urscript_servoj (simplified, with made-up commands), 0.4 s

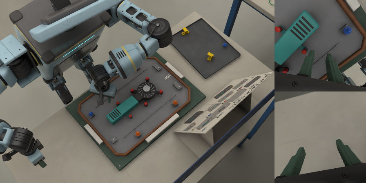R joints 122 83 -87 119 -85 97 -53, 392 -421 136, 0 0 -100, -100 2 0, 70. L joints 126 8 -99 113 97 -79 45, 349 -33 88, 0 -1 -100, -85 -53 0, 26. Torso joints 420. Base. Camera 999 -371 1438, -38 31 -87, 67 74 -3
right: servoj([2.1271, 1.4500, -1.5237, 2.0796, -1.4792, 1.7002, -0.9178])
right: rq_move(93)
left: servoj([2.1981, 0.1437, -1.7211, 1.9701, 1.6925, -1.3808, 0.7891])
left: rq_move(194)
set_torso([0.420])
set_base([0.000, 0.000, 0.0000])

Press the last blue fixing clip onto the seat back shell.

right: servoj([2.1281, 1.4497, -1.5230, 2.0801, -1.4791, 1.7017, -0.9169])
left: servoj([2.2199, 0.4627, -1.7684, 2.1468, 1.6698, -1.3857, 0.6443])
set_base([0.000, 0.000, -0.0001])
